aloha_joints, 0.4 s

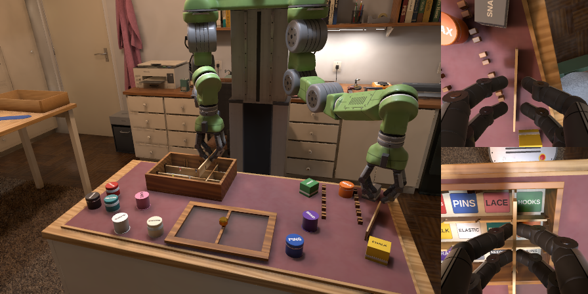R joints -22 -40 84 74 108 163 40, 380 -73 933, 1 1 -100, 1 100 1, 0, tips 18 -7 146, 18 8 146, -18 7 146, -18 -8 146. L joints 32 -7 78 36 128 137 -13, 464 440 911, 0 0 -100, 33 94 0, 15, tips 18 15 146, 18 -16 146, -18 -16 146, -18 16 146. Torso joints 705. Base. Camera 1259 251 1374, -87 -29 -40, -30 95 -3
[0.566, -0.116, 1.357, 0.629, 2.241, 2.390, -0.233, 0.12, 0.018, 0.015, 0.146, 0.018, -0.016, 0.146, -0.018, -0.016, 0.146, -0.018, 0.016, 0.146, -0.387, -0.701, 1.472, 1.296, 1.878, 2.837, 0.694, 0.00, 0.018, -0.007, 0.146, 0.018, 0.008, 0.146, -0.018, 0.007, 0.146, -0.018, -0.008, 0.146, 0.705, 0.000, 0.000, 0.000]

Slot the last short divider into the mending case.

[0.565, -0.111, 1.339, 0.649, 2.231, 2.402, -0.241, 0.12, 0.018, 0.015, 0.146, 0.018, -0.015, 0.146, -0.018, -0.016, 0.146, -0.018, 0.016, 0.146, -0.205, -0.857, 1.530, 1.362, 1.944, 2.754, 0.583, 0.00, 0.018, 0.007, 0.139, 0.018, -0.012, 0.135, -0.018, -0.013, 0.135, -0.018, 0.011, 0.136, 0.705, 0.000, 0.000, 0.000]
